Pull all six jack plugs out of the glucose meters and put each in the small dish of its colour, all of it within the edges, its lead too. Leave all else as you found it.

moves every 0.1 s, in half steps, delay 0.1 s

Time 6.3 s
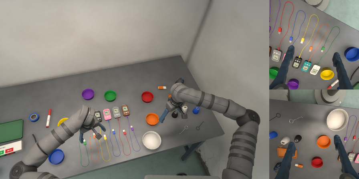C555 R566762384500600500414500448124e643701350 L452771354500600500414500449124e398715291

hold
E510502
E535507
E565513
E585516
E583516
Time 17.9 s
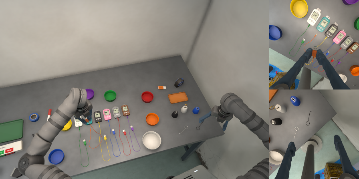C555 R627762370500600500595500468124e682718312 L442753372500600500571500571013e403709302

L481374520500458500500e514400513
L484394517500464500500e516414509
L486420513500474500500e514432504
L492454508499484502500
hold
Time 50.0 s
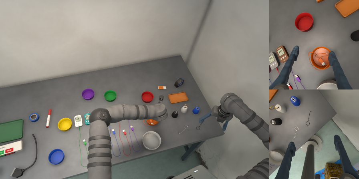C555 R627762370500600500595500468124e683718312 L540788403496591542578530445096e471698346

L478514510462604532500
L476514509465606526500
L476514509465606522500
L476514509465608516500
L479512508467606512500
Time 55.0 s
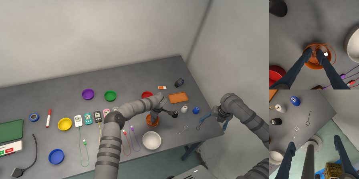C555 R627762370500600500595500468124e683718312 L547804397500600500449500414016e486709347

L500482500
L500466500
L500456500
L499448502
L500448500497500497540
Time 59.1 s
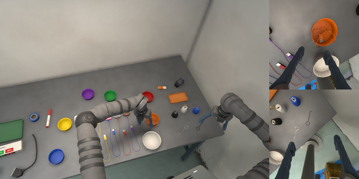C555 R627762370500600500595500468124e683718312 L532796383520598492590478463056e456702343

L511546494519494491461
L513554495517494492500
L512546497509496493460
L508528501503498497468
L503514499
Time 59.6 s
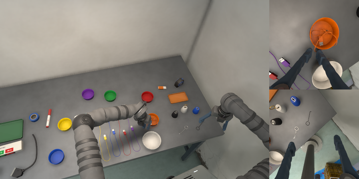C555 R627762370500600500595500468124e683718312 L534805382526597502590477464000e452708342

hold
L500498500
L501482503
L504462506499500502500
L508438512500500504500
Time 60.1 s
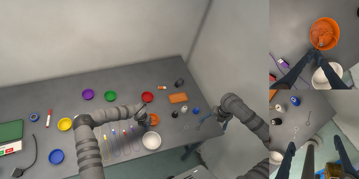C555 R627762370500600500595500468124e683718312 L535804383526597503591477464000e452708342

L513428521499500506500
L525452539498500510500
L537486557497500516500
L543522566497500518500
L543538566498500519500
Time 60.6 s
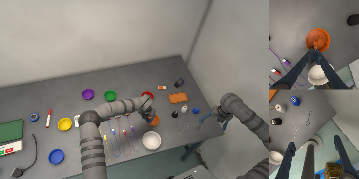C555 R627762370500600500595500468124e682718312 L540795392517598501592484465000e465702346

L533548551500500515500
L521548533502500510516
L510536517502500505500
hold
L501506503
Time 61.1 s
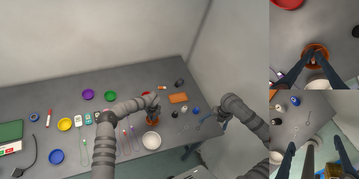C555 R627762370500600500595500468124e682718312 L545803399510599501593490464016e479708347

L500500500
L498492499
L498482499
L498468499
L498458499
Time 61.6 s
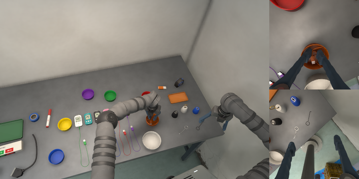C555 R627762370500600500595500468124e683718312 L544801399510599501593491464016e478707347

L497450501
L494450498503504499540
L487452484519526497540
L482456466539550495540
L479460456550562495540
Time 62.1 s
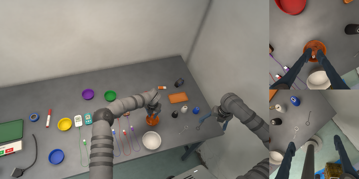C555 R627762370500600500595500468124e683718312 L543792397511599506590492457016e474701347

L483466454550562495540
L491476466534544497540
L496488479518524499540
L499496493504508500540
L500500500500502500540
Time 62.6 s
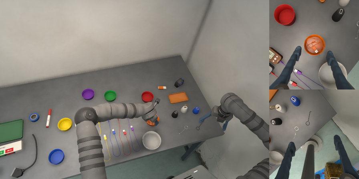C555 R627762370500600500595500468124e683718312 L540786390519594528570507429099e458690342

L500500500500500500524
L500500500
hold
hold
L465498500492486499460
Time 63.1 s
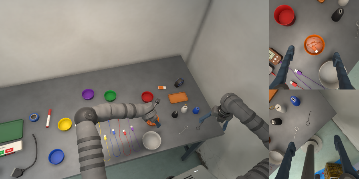C555 R627762370500600500595500468124e683718312 L540786390519594528570507429123e458690342

L428494500486470498460
L383492500477450497460
L357494500473438497460e415490464
L340498499470432498460e413492460
L331500497470428500460
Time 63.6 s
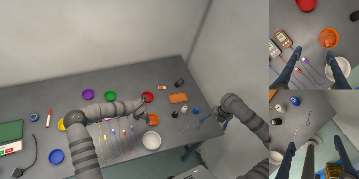C555 R627762370500600500595500468124e683718312 L521785390514597521588498452076e447690338

L330504497471426503460
L331508497473426506474
L338528498475428509500
L348550498478434510500
L379558498483446510500
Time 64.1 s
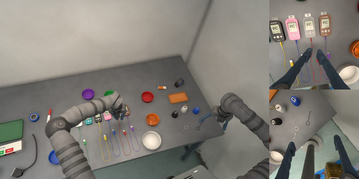C555 R627762370500600500595500468124e683718312 L485788390505600506600495505016e431690329

L411554499488462508500
L451534498493478506500
hold
hold
L499500502
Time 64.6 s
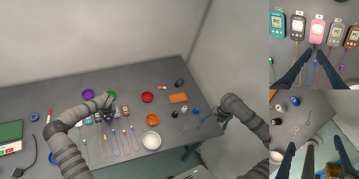C555 R627762370500600500595500468124e683718312 L470796389500600499596500527016e427695328

hold
hold
L500526500
L498548499
L499560497
